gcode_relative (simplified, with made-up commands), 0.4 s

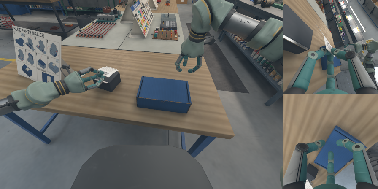R 590 -207 171, 18 -3 -98, -97 15 -18, 35, tips 0 -26 146, 23 13 146, -22 13 146. L 551 192 156, 66 -74 -12, 13 -5 99, 0, tips 0 8 146, 5 -3 145, -6 -4 145. Base. Head 0 46. Camera 106 1 489, 69 0 -72, 0 -100 0

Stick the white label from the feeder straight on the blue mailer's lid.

T1 G91 G1 X0.3 Y-0.3 Z-0.3 A0.0 B0.0 C0.0 S36.1
T2 G91 G1 X-8.2 Y-86.1 Z10.8 A0.0 B0.0 C2.6 S0.0
T2 M100 (middle) -0.8 0.1 1.7
